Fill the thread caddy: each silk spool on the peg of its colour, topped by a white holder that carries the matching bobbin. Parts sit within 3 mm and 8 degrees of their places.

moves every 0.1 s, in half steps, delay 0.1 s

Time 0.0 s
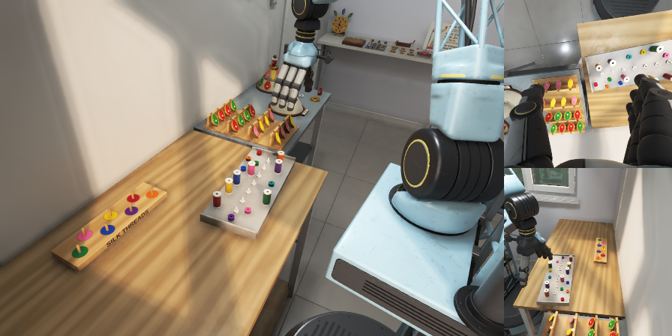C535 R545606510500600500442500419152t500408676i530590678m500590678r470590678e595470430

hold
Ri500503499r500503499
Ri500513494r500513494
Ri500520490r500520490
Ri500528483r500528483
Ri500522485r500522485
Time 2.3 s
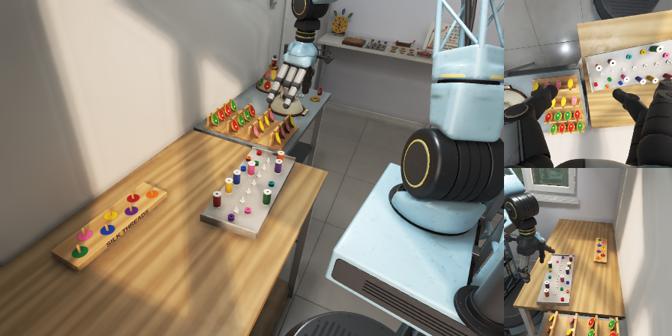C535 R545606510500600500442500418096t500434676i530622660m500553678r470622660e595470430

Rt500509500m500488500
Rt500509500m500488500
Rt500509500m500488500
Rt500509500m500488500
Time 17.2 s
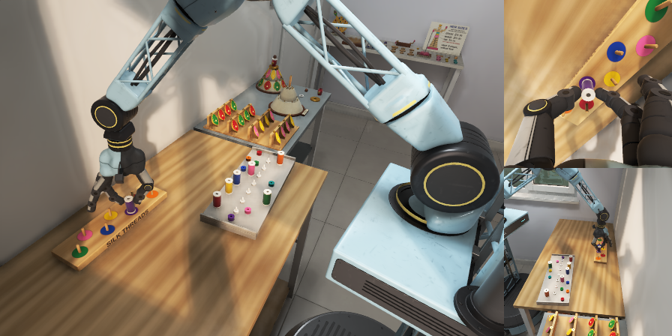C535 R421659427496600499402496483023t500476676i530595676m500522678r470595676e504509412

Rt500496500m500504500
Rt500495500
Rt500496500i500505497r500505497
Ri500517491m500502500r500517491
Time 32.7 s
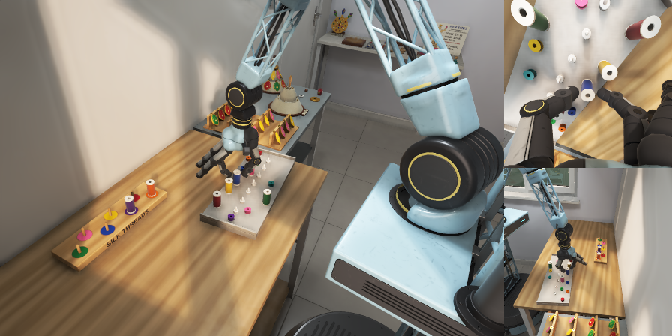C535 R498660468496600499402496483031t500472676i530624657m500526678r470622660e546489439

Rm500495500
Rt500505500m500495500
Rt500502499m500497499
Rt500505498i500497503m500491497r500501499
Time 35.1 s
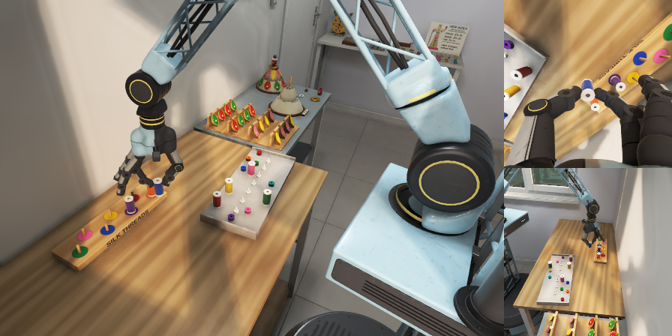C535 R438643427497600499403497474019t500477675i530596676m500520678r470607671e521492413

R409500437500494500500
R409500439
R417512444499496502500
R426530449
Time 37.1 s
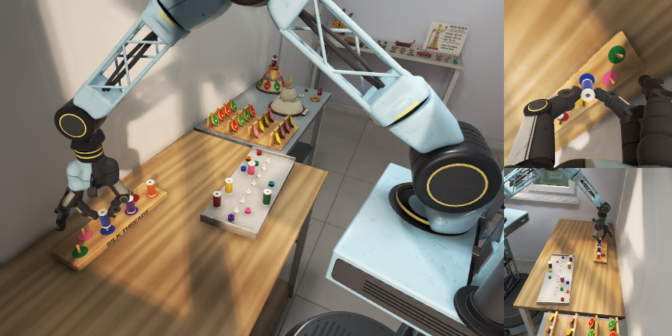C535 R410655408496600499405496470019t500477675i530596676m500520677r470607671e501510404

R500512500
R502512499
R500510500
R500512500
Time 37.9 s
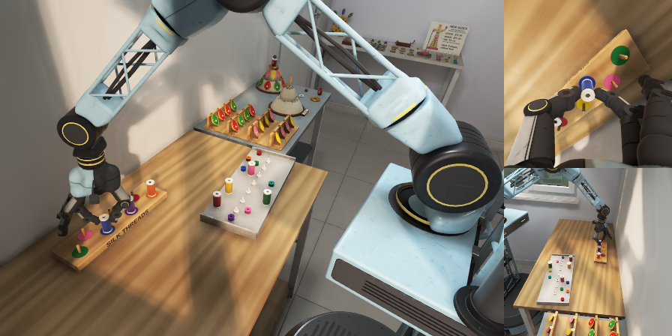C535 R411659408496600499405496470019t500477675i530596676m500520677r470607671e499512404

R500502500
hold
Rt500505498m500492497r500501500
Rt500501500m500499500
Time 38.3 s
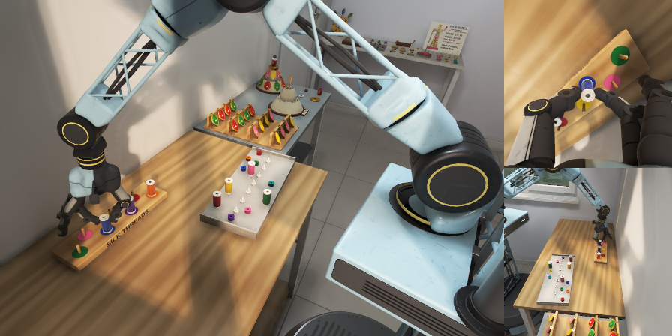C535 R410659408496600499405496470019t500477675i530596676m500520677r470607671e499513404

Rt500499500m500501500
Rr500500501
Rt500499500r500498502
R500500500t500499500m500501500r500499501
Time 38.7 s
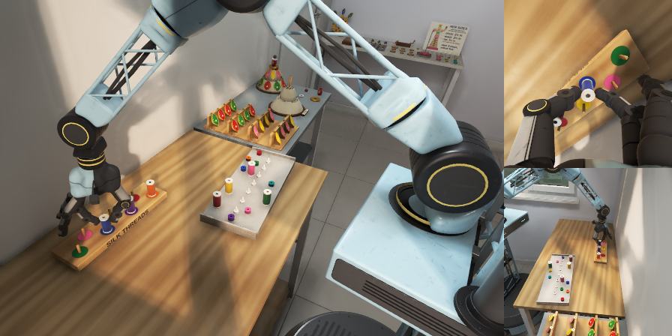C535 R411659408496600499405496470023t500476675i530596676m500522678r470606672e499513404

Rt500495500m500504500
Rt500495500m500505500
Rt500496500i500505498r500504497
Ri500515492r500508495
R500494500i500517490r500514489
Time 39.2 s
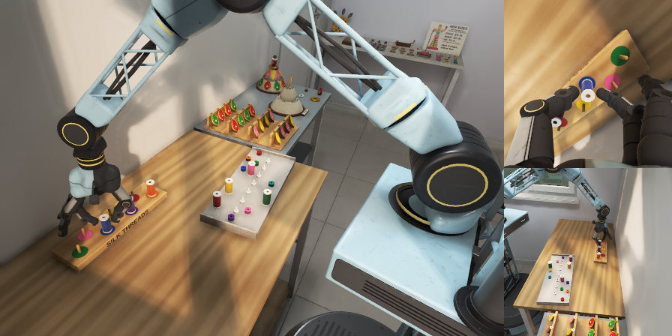C535 R410659408496600499405496470032t500471676i530598675m500526678r470606672e499513404

R500482500i500516490r500512491
R502468501i500515489r500509493
R504456501i500511491r500507495
R514458505i500508494r500504497
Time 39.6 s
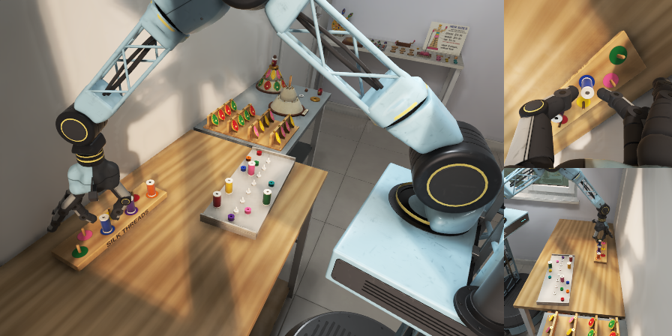C535 R411655408496600499405496470033t500471676i530619662m500527678r470614666e501509404

R532474510r500505496
R555490518r500506495
R575496525
R591498530r500505495
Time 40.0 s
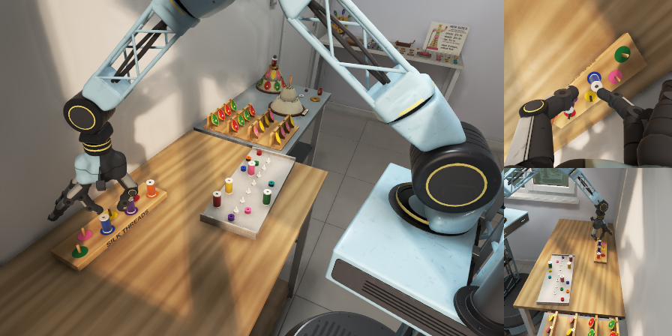C535 R419650410496600499405496470033t500471676i530625657m500527678r470621661e508501406

R599500531
R600500533499500498500
R599500531r500505496
R599500531r500505496
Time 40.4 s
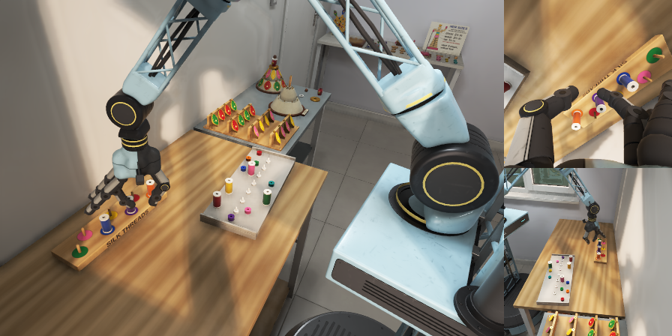C535 R440650417496600499405496470033t500471676i530624657m500527678r470620661e519492410

R600500533
R600498533
R600500533
R599500531
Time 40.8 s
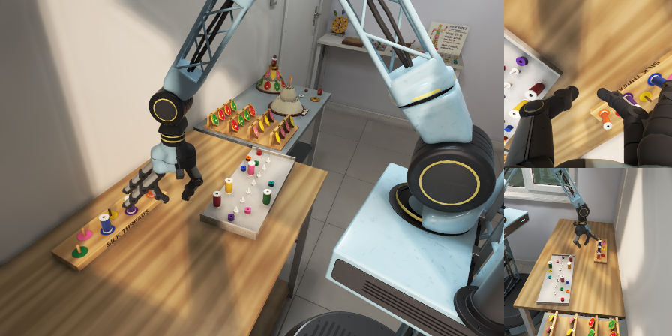C535 R461650424496600499405496470033t500471676i530624657m500527678r470625657e530485414

R599500531
R598498534
R600500533
R599500531
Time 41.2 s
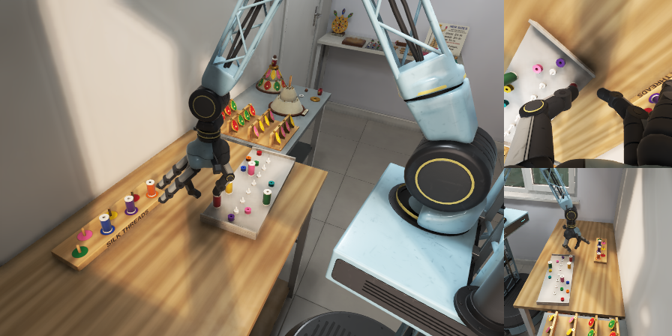C535 R483650431496600499405496470033t500471676i530624657m500527678r470625657e541479418

R599500531
R600500533
R600500533
R595502530
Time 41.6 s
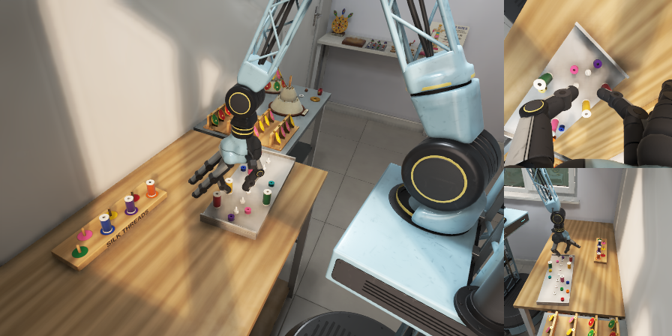C535 R504650438496600499405496470033t500471676i530624657m500527678r470625657e553475422

R586510527
R566516524
R544516517
R525512508
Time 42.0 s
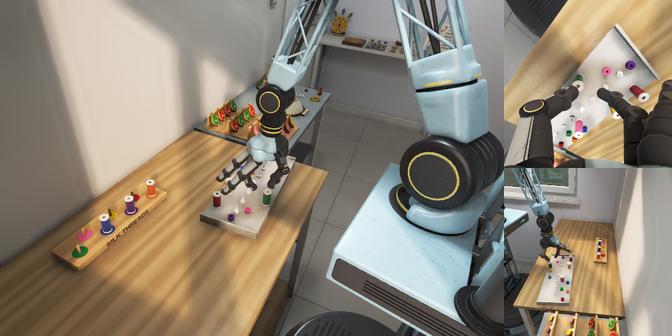C535 R521652444496600499405496470033t500471676i530624657m500527678r470625657e560475427

R511506501
R502502501
hold
hold
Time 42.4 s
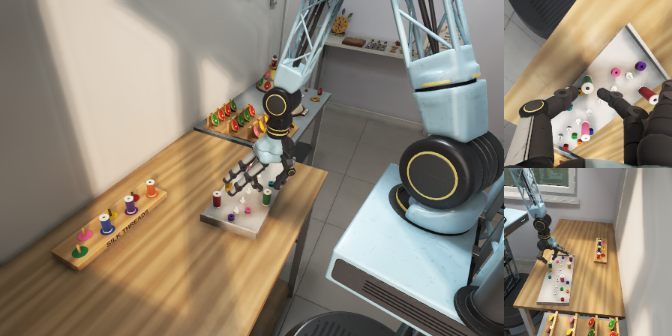C535 R523653444497600499405496470033t500471676i530624657m500527678r470625657e559475427

R500510500
R500522500
R498528501
R500526500
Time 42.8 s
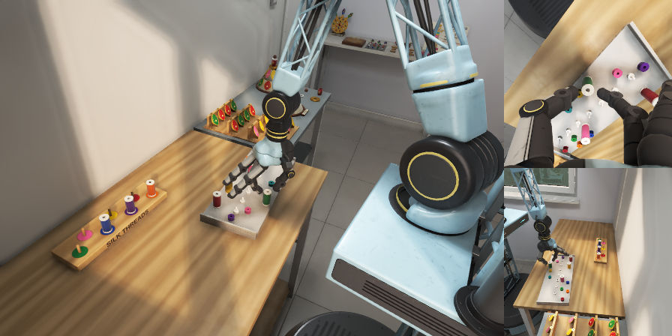C535 R523657444497600499405497470033t500471676i530624657m500527678r470625657e556478429

R500518500
R500512500
hold
hold
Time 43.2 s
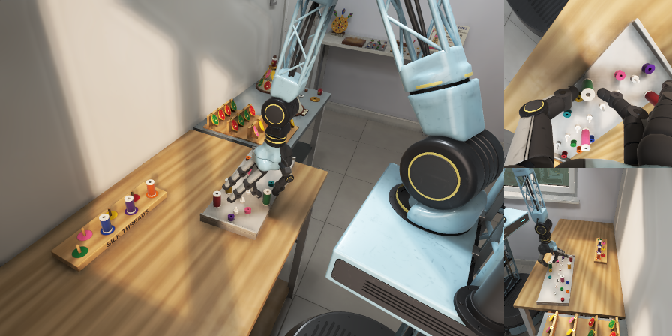C535 R523660444497600499405497470033t500471676i530624657m500527678r470625657e553480431

hold
Rt500503500m500497500
Rt500504500m500496500
Rt500504500m500496500
Rt500504500m500496500
Rt500504500m500496500
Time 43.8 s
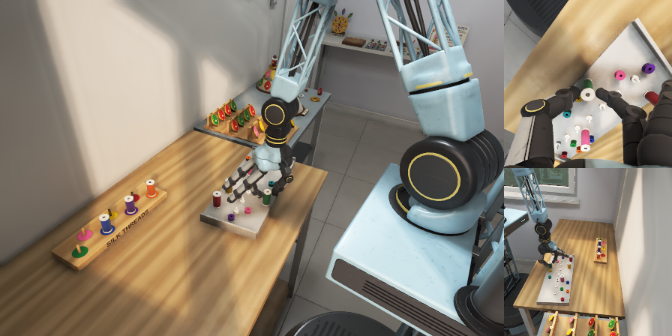C535 R523660444497600499405496470024t500475676i530624657m500522678r470625657e553480431

Rt500501500m500499500
Rt500503499i500498501m500495498r500498501
Rt500506498i500494505m500489496r500494505
Rt500505498i500493506m500492497r500493506
Ri500492506r500492506
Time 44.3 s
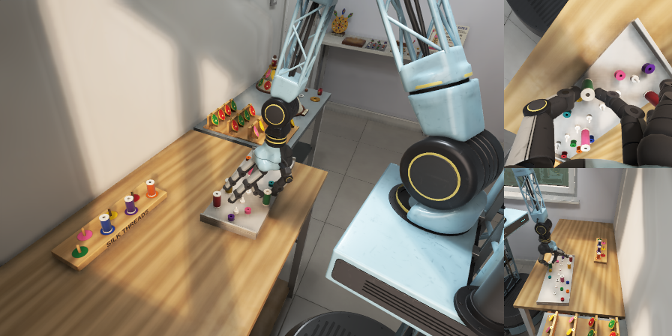C535 R523660444497600499405496470021t500476675i530620661m500520677r470620661e553480431

R499492498t500506498i500492506m500493498r500492506
R497480497i500492506m500492498r500492506
R485464492i500492505r500492505
R467446486i500492505m500491497r500492505
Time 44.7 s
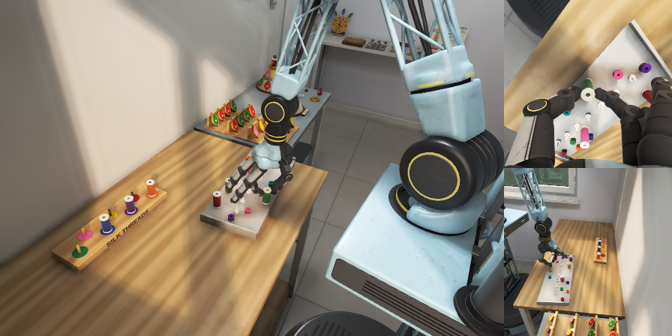C535 R521656443497600499405496470021t500477675i530610668m500520678r470611668e556477428

R442446476i500492505r500492505
R422462465t500507498i500492505m500490496r500492505
R408482456i500492504m500489496r500492505
R401494454t500508498m500488496r500494503
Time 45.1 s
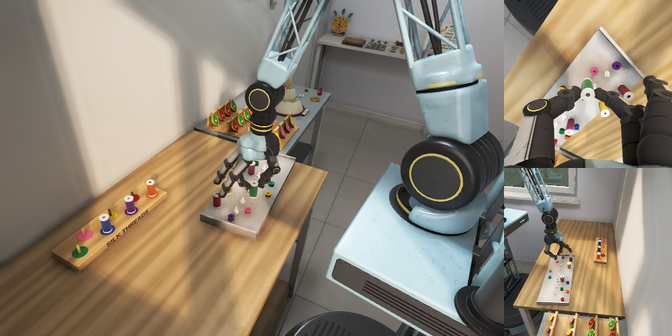C535 R506647437497600499405497470020t500477675i530600674m500520677r470601674e554474419

R401498454m500487496
R401500454t500509497i500497501m500486495
R401500456i500497501r500498501
R401500454t500510497m500485495r500497501
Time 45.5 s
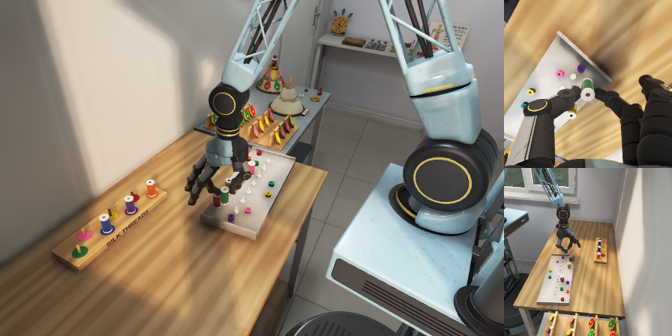C535 R485647427497600499404497471020t500477675i530596676m500520677r470597675e542477414

R399500455
R401500454
R401500454
R401500454
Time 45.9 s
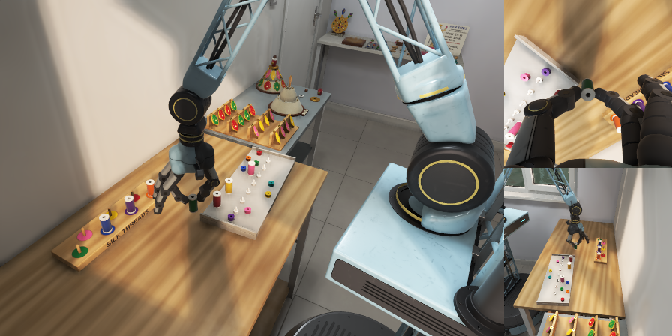C535 R463647417497600499405497470019t500477675i530595676m500520678r470594676e530483409

R401500454
R401500454
R401500454
R401500454
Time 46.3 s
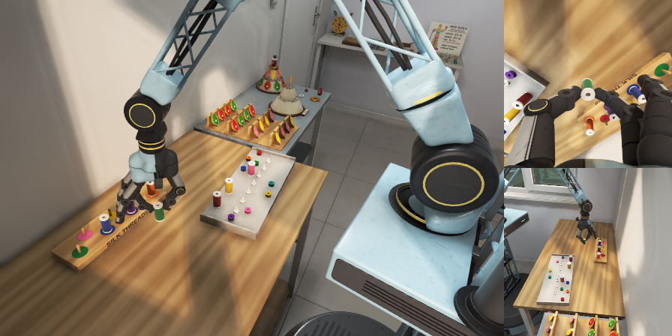C535 R442647407497600499404497470019t500477675i530595676m500520678r470594676e519490404

R401500456
R401500456
R401500454
R401500454
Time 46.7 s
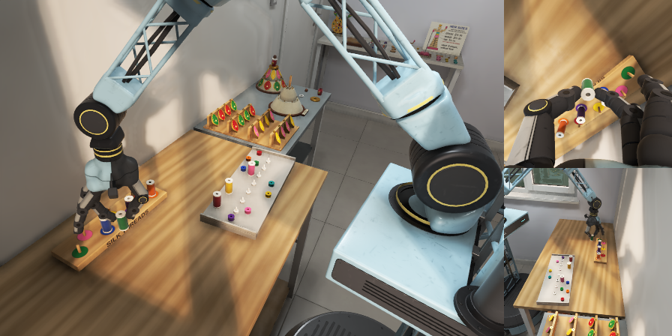C535 R421647397497600499404497471019t500477675i530595676m500520678r470594676e507500399

R406504457
R415510463
R434514470
R457516480
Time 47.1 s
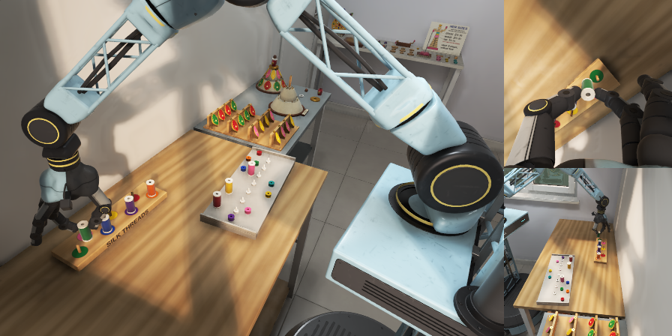C535 R403649389498600499405497470019t500477675i530595676m500520678r470594676e497511394

R479512491
hold
hold
hold
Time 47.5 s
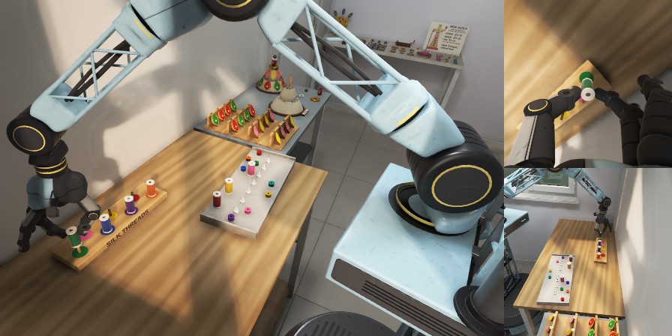C535 R400651388497600499405497470019t500477675i530595676m500520678r470594676e495514393

hold
R500500500
R500502500
R501506502
R502510501
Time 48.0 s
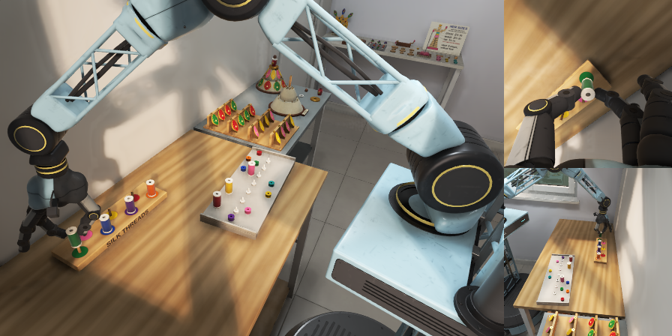C535 R400651388497600499405496470019t500477675i530595676m500520678r470594676e495514393

R502512501
R500512500
R500512500
R500510500
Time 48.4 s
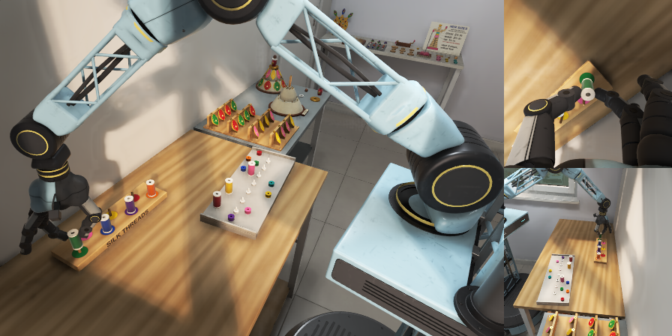C535 R400654388497600499405497470019t500477675i530595676m500520678r470594676e494515393

R500510500
R500510500
R500512500
R502510499
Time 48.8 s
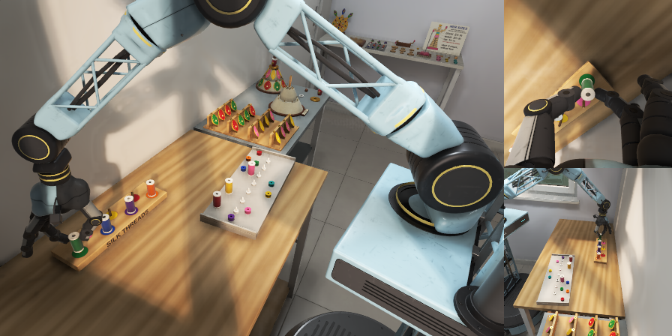C535 R400657388497600499405497470019t500477675i530595676m500520678r470594676e494517393

R502510501
R501512502
R500512500
R500508500
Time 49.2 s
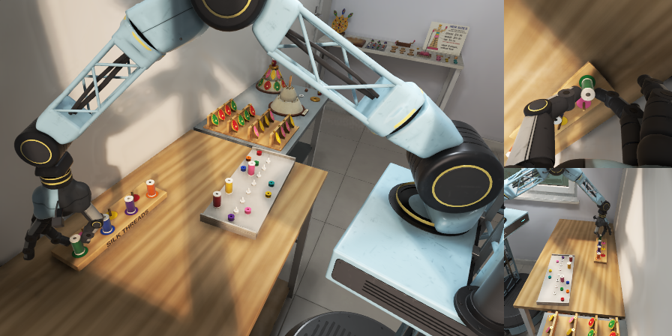C535 R400659388497600499405497470019t500477675i530595676m500520678r470594676e493518393

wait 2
Rt500509497m500486495
Rt500504499m500494498
Rt500499500m500500501
Rm500501500
Rt500499500
Rt500499500m500501499
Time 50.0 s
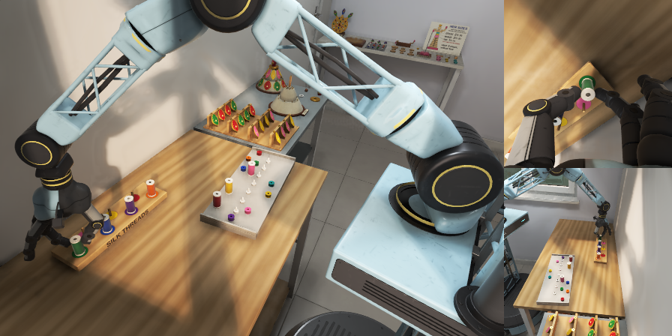C535 R400659388497600499405496470023t500476676i530595676m500522678r470594676e493518393

Rt500498500m500502500
Rt500495500i500506497m500505500r500506497
Rt500495500i500517491m500505500r500516491
Rt500497500i500520489r500520489
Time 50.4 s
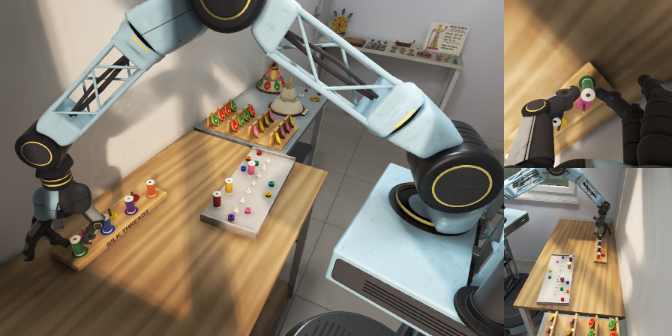C535 R400659388497600499405496470030t500472676i530601673m500526678r470600674e493518393

Ri500519488r500520488
R500492500i500514490r500515489
R500480500i500510492r500510492
R502464501
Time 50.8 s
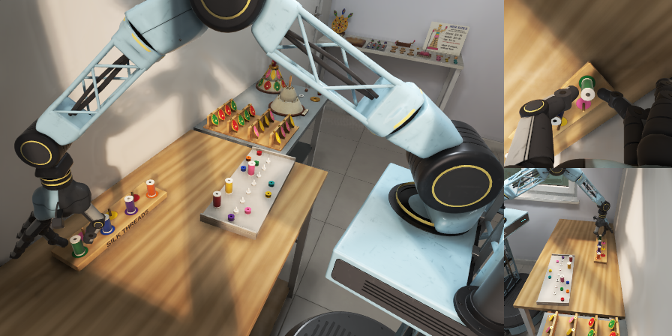C535 R400658388497600499405496470033t500471676i530622660m500527678r470621660e493517393

R507454502i500503497r500503497
R520460511
R535480522r500501499
R555494535
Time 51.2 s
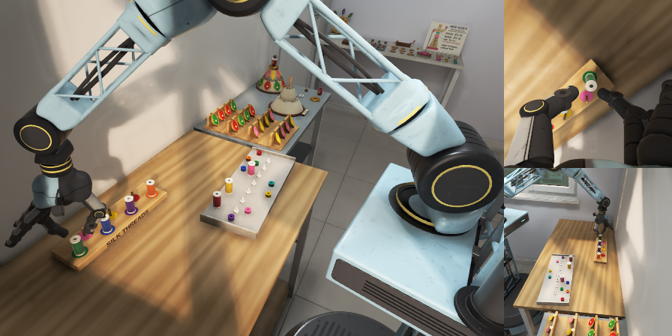C535 R404650390496600499405496470033t500471676i530624657m500527678r470621660e498510394

R575498546r500503497
R586498551r500503497
R591498554r500503497
R594500556r500505496
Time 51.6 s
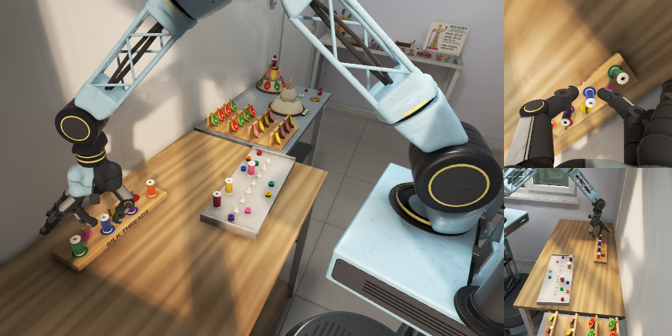C535 R421650401496600499405496470033t500471676i530624657m500527678r470621660e507501401

R594500556
R594500556r500503497
R592500556
R592500556
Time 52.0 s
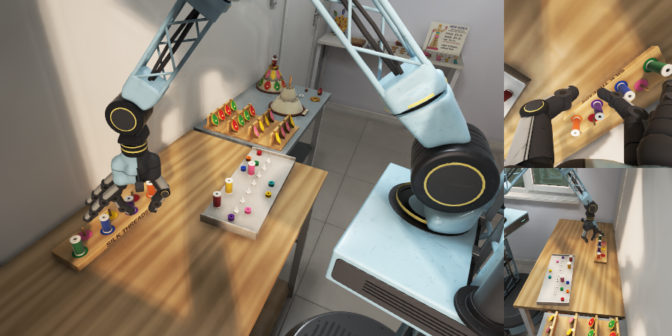C535 R441650413496600499405496470033t500471676i530624657m500527678r470625657e518492407

R592500556
R591498554
R591498554
R594500556
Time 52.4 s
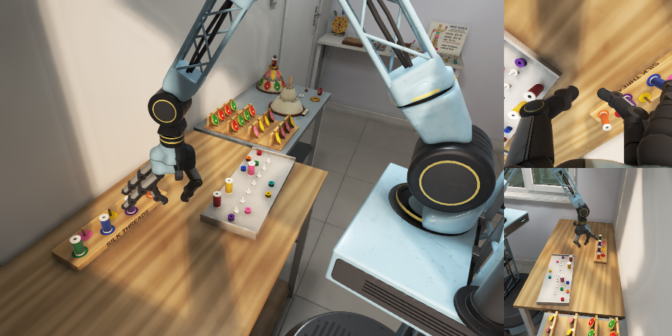C535 R461650424496600499405496470033t500471676i530624657m500527678r470625656e528486414

R592500556
R586506551
R575512546
R557516534
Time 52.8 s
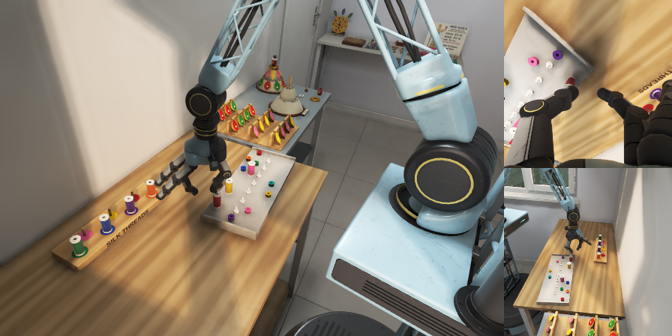C535 R479651436496600499405496470033t500471676i530624657m500527678r470625656e538483420

R537516521
R517510510
R505506503
hold
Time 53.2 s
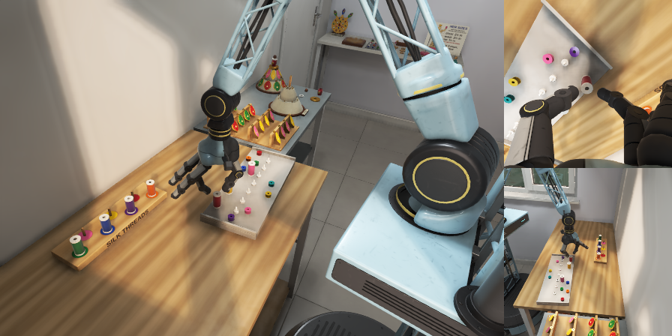C535 R484654439496600499405496470033t500471676i530624657m500527678r470625656e539483423

R500500500
hold
R500506500
R500516500
R500524500
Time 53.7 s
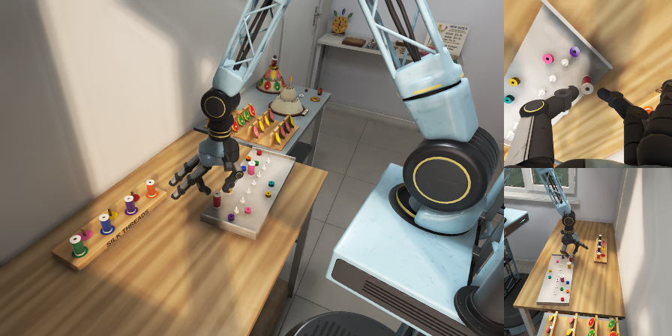C535 R484655439497600499405496470033t500471676i530624657m500527678r470625656e538484423

R500524500
R502520499
R500514500
R500506500
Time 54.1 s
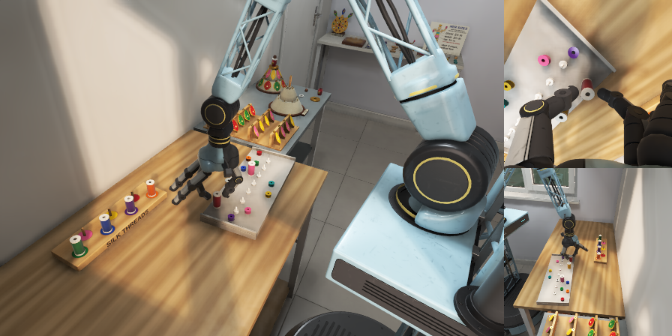C535 R484660439497600499405497470033t500471676i530624657m500527678r470625656e535487425

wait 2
Rt500502500m500498500
Rt500505500m500496500
Rm500496500
Rt500505500m500496500
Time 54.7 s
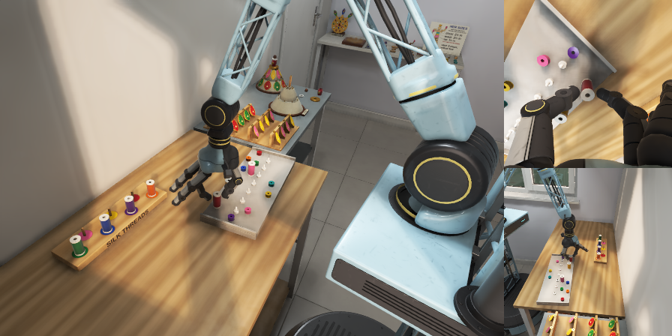C535 R484660439497600499405497470027t500474676i530624657m500524678r470625656e535487425

Rt500504500m500496500
Rm500496500
Rt500502499i500499501m500496499r500499501
Rt500506498i500494505m500491497r500493506
Rt500510496i500493506m500485494
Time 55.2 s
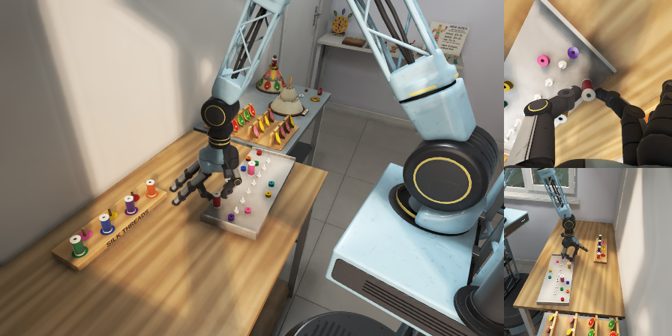C535 R484660438497600499405496470022t500477676i530624657m500522678r470625657e535487425

Ri500492506r500493506
R500496500t500510497i500492506m500485495r500492506
R498486501500498500500i500492506r500492506
R490468501500496500500i500492505r500492506
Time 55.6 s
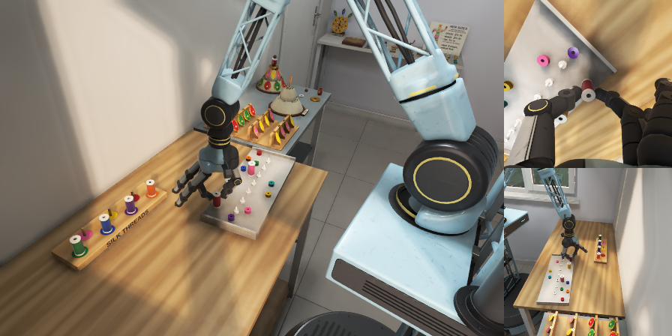C535 R484659438497600499405497470019t500478675i530614665m500521677r470615665e535486424

R473444501500492500500i500492505r500492505
R455434502500488500500i500492505r500492505
R433442504500482500500i500492505r500493504
R416460504500476500500i500492505r500493504
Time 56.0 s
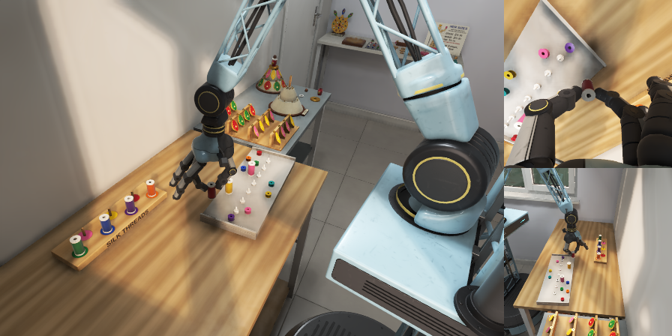C535 R477648439497600499407497463019t500478675i530605671m500521677r470606671e540482422

R408482504500474500500i500493504r500494503
R406496504500472500500
R406500504500472500500r500496502
R404500505500474500500
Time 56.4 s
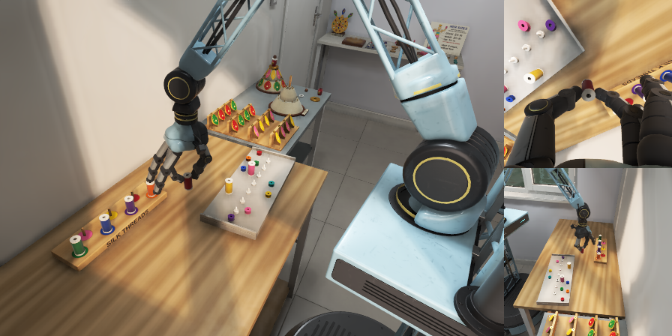C535 R457644440498600498416497446019t500478675i530597676m500521677r470599675e532489426

R406500504501474502500i500499500r500496501
R406500504499474502500
R408500504501474502500
R410506503501474502500i500498500
